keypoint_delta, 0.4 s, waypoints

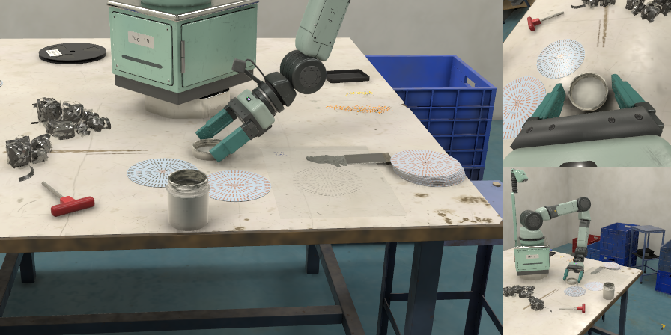R -65 557 1380, -77 57 -27, -33 0 95, 87. Camera 578, 1 40 92, 100 -2 0

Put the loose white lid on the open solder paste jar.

R500500500491500526509500475
